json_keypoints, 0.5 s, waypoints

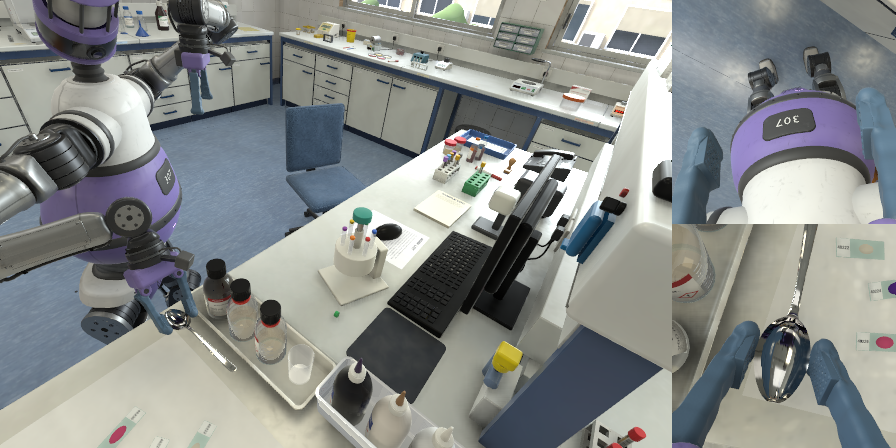R 329 -518 1047, 33 -38 -86, -64 -76 9, 38. L 307 -29 1295, 0 0 -100, 0 -100 0, 100. Camera 531 -937 1609, 15 78 -61, 99 -10 11
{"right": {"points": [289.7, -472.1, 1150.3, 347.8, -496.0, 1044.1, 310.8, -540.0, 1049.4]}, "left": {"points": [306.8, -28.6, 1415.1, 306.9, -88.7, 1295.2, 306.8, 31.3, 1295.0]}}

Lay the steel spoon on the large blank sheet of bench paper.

{"right": {"points": [260.8, -488.8, 1071.3, 317.1, -516.1, 965.9, 285.0, -554.1, 970.5]}, "left": {"points": [307.0, -28.5, 1414.8, 307.1, -88.7, 1294.9, 307.0, 31.3, 1294.7]}}
